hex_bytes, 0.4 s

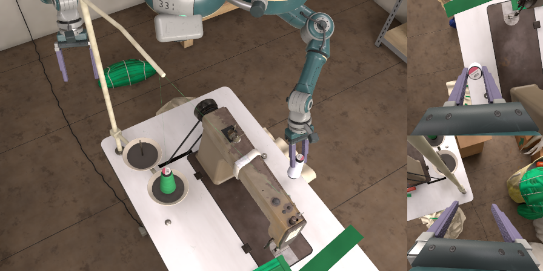R -339 941 849, 6 93 -37, -99 0 -15, 80. L 348 1134 675, 15 94 -32, -91 0 -42, 33. Camera 1268, 3 83 56, 100 -4 0

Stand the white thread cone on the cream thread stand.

8008008008008008000009699533B37538019F2C0C
